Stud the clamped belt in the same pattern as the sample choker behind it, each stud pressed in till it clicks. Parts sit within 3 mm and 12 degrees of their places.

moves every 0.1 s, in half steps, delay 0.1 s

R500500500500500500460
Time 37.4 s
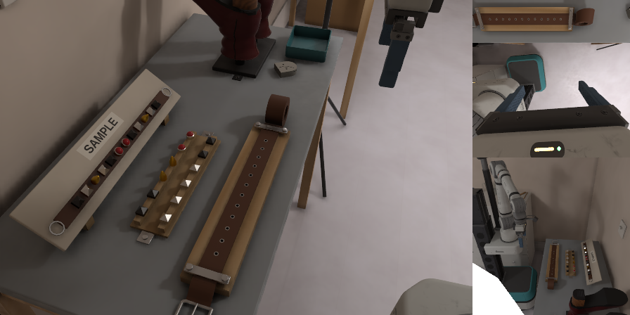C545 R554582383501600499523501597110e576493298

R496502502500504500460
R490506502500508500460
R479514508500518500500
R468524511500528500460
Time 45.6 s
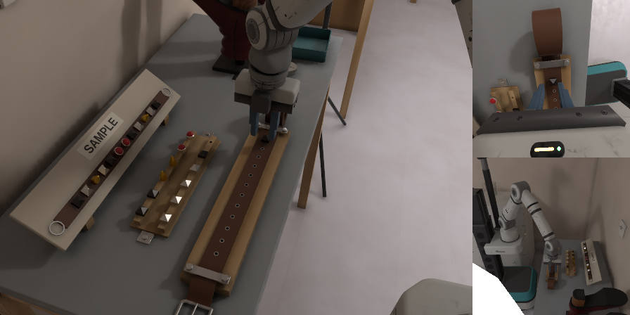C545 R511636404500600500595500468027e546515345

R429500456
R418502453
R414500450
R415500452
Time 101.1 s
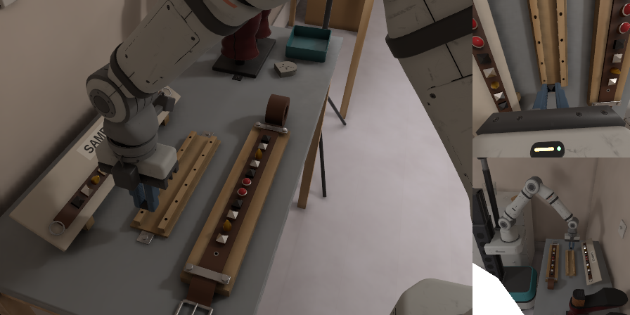C545 R465634356500600500595500468015e526513321

R578492450
R582500448
R580502449
R573510454
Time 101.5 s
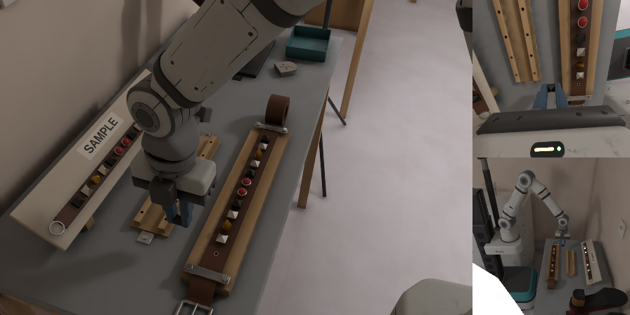C545 R481633346500600500595500468015e536505315

R563520459
R546526472
R529526482
R514524493
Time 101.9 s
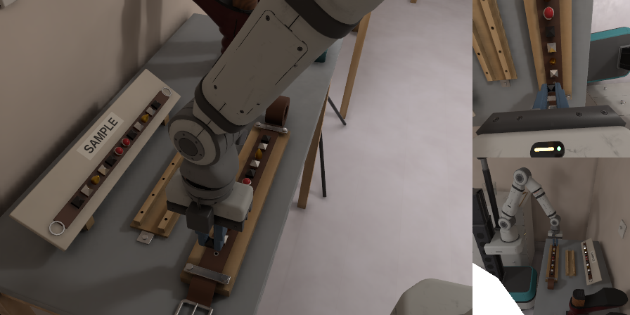C545 R491637340500600500595500468015e539503313

R505520497
R500516500
R498512501
hold
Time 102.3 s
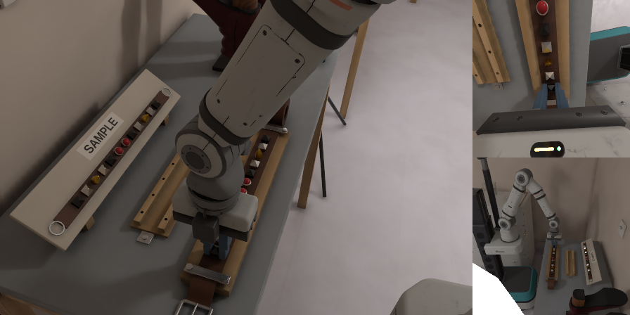C545 R492641339500600500595500468015e537505314

R500502500
hold
hold
R500500500500500500510
R500500500500500500507
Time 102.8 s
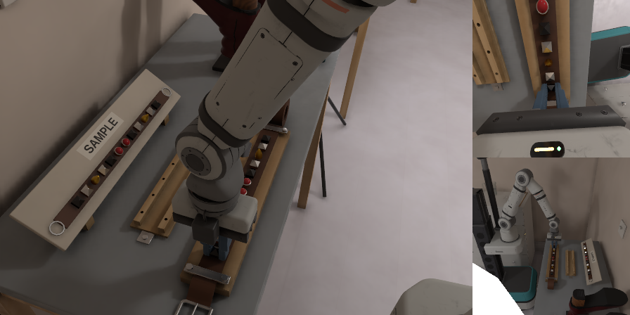C545 R492641339500600500595500468015e537505314

hold
hold
R500498500
R500490500
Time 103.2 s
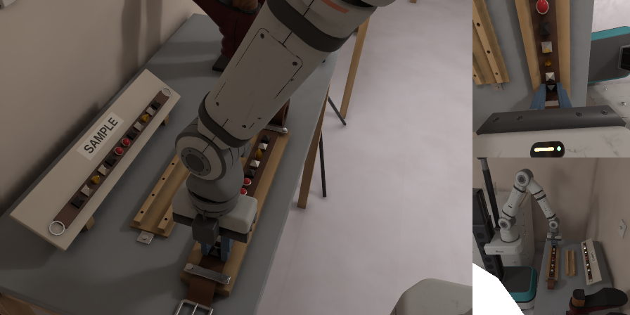C545 R492641339500600500595500468022e537505314

R500482500
R500480500
R500482500
hold
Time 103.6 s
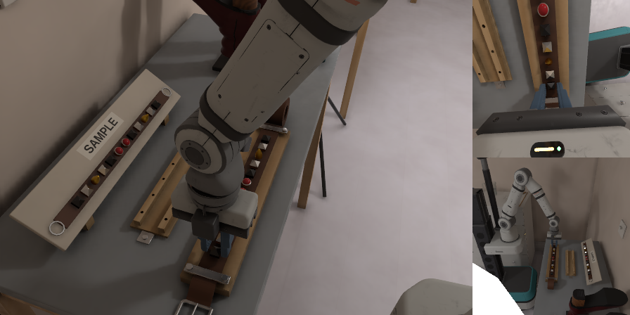C545 R492638339500600500595500468022e539504313

R500496500
hold
R500500500500500500478
hold
hold
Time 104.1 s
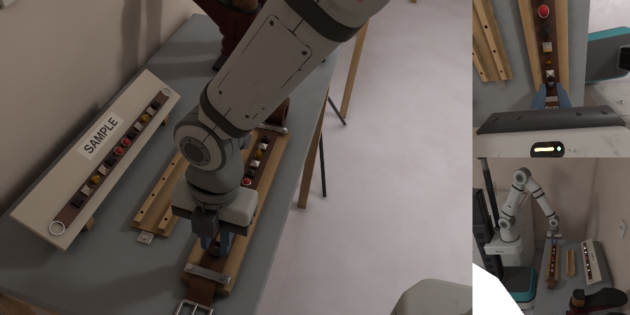C545 R492637339500600500595500468012e540503313

hold
hold
hold
R500506500
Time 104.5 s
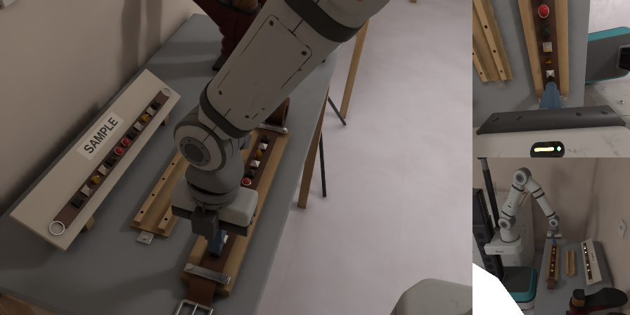C545 R492637339500600500595500468000e540503313

R500516500
R500522500
R500522500
R500524500
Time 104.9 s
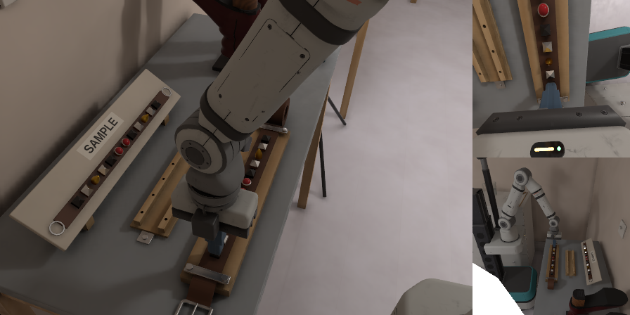C545 R492639339500600500595501468000e539504313

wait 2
R500508500
R501496502
R505490511
R508490523
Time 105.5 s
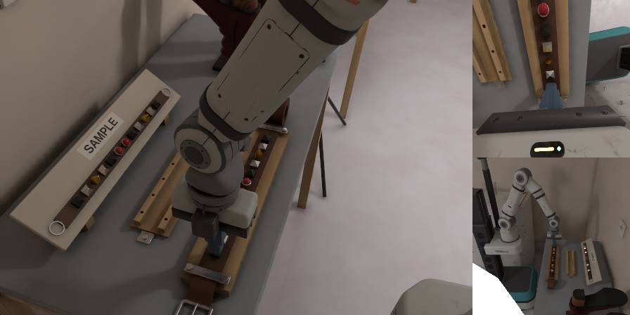C545 R492638339500600500595500468000e539504313

R510496531
R509504529
R507512519
R503520507
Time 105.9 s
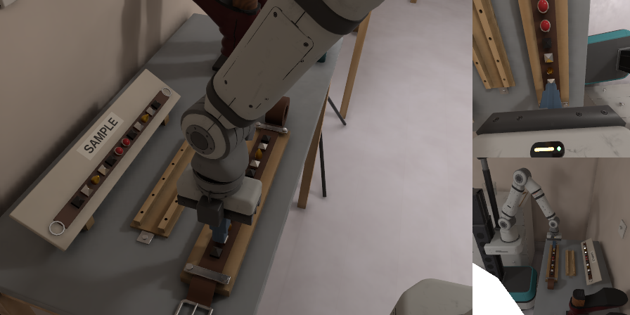C545 R494638345500600500595500468000e540504316

R500522500
R500524500
R500508500
R501490502
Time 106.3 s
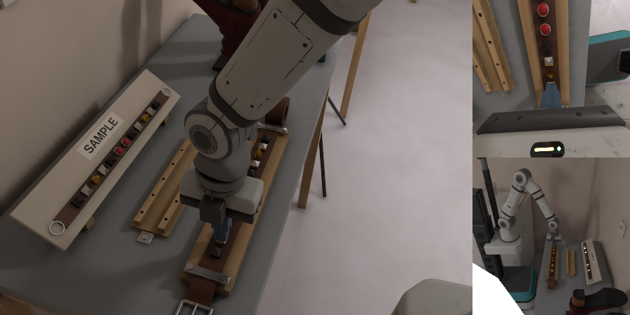C545 R494639345499600500595501468000e540504316

R504480514
R508476523
R511488528
R509502529
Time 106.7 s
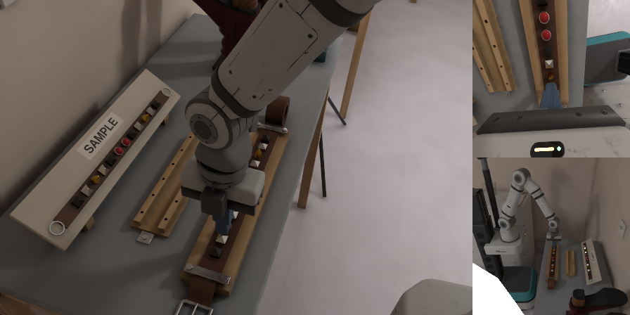C545 R495635348500600500595500468000e542503316

R507514519
R502522508
R500522500
R500524500
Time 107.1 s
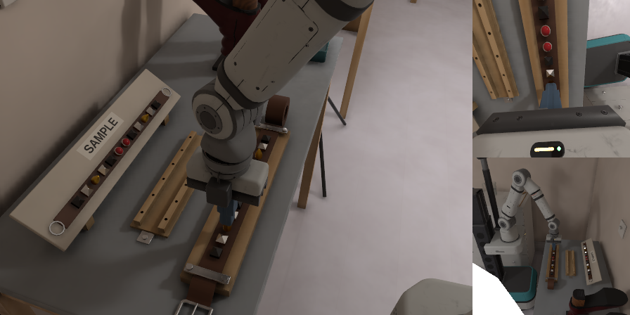C545 R496637352500600500595500468000e541504318

R500510500
R501496502
R503490512
R508490523
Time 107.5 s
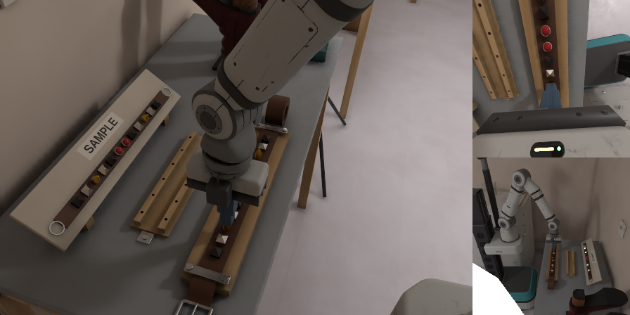C545 R496636352500600500595500468000e542504318

R511502528
R509514529
R505524520
R502528508
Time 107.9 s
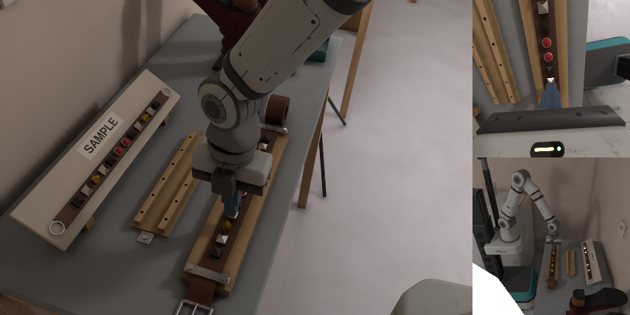C545 R498637357500600500595500468000e542505322

R500526500
R502524499
R502510499
R503496501
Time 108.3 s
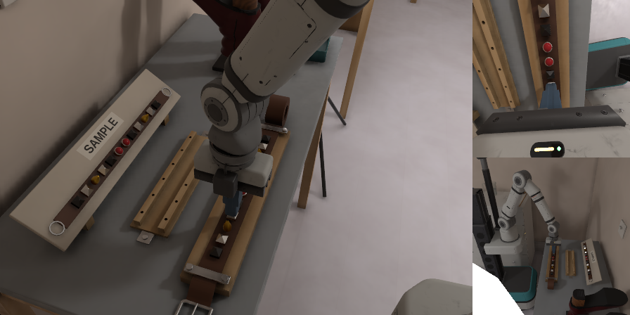C545 R498639358499600500595501468000e541505322

R505490511
R508490523
R509496529
R509504529
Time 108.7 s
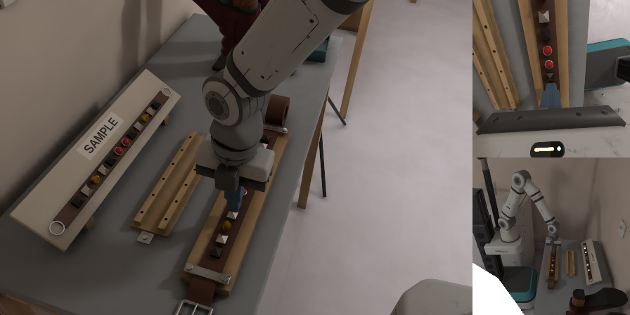C545 R499637360500600500595500468000e542505322

R507512519
R503520507
R500524500
R500526500
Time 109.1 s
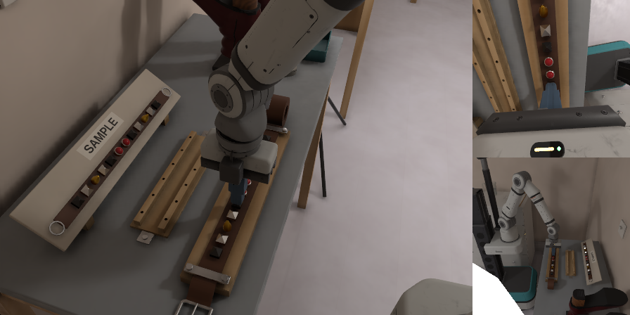C545 R500638364499600500595501468000e542506325

R500512500
R501496502
R503490512
R507488523
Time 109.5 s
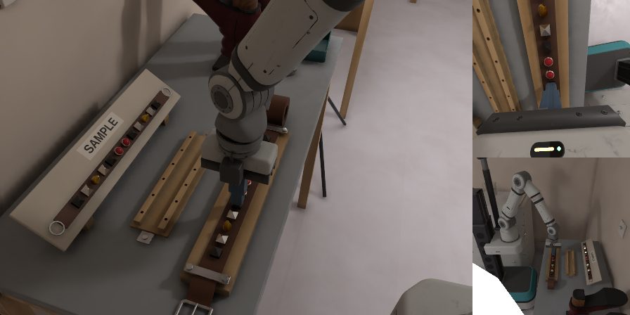C545 R500638364500600500595500468000e543506325

R509494529
R509504529
R506514517
R503522507
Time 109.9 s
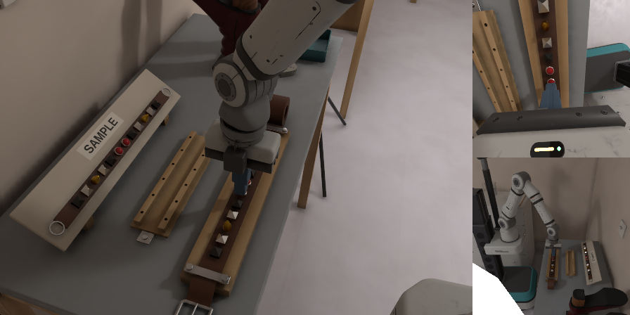C545 R502638370500600500595500468000e543507328

R500524500
R500526500
R500512500
R501496502
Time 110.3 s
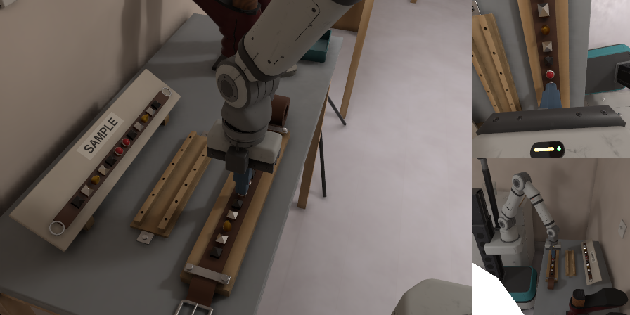C545 R502639370499600500595501468000e543507328

R504490514
R508490523
R509496529
R509504529
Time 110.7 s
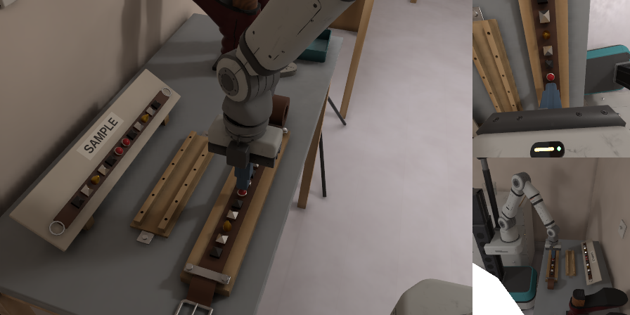C545 R503637373500600500595500468000e544507329

R507512519
R503522507
R500524500
R502530499
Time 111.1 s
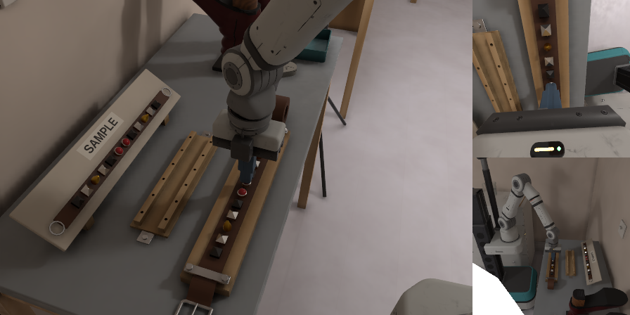C545 R504638376499600500595501468000e543508331

R500530500
hold
hold
R500512500
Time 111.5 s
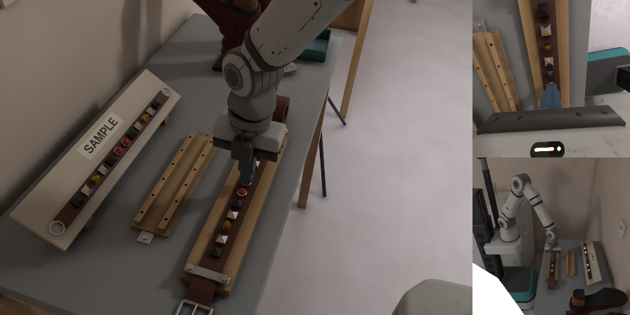C545 R504639376499600500595501468000e543508332

R501496502
R505490511
R508490523
R509496529
